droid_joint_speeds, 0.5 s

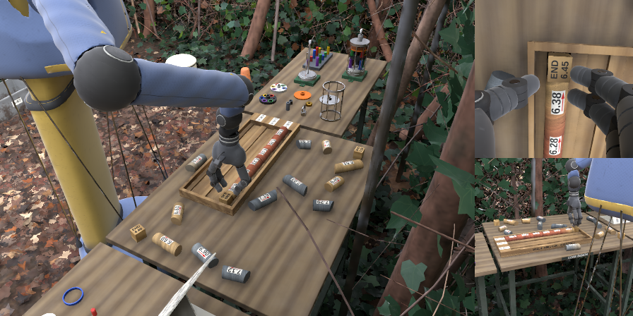R joints 75 63 -109 115 -67 -19 -11, 540 -422 77, -5 -5 -100, -87 49 2, 34, tips 0 -28 176, 15 28 178, -15 28 178. Torso joints 866. Base. Camera 605 -1410 953, -3 79 -61, 100 1 -4

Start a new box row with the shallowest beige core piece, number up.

[0.05, -0.17, 0.16, -0.25, -0.09, 0.23, 1.18, 0.76, 0.000, -0.001, 0.002, 0.000, 0.000, 0.000, 0.000, 0.002, 0.000, -0.003, 0.000, 0.000, 0.000]
